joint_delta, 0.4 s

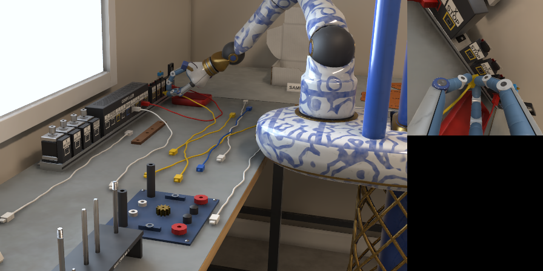R joints 72 59 35 99 -77 -19 82, 598 -338 57, 84 2 -55, 27 -88 38, 9, tips 0 -15 146, 6 3 143, -11 10 146. Torso joints 585. Base. Camera -40 1513 527, 26 -92 -31, -96 -28 2

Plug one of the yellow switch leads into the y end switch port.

R485506509475473533560491t500506498i500500500m504492497 B500500500
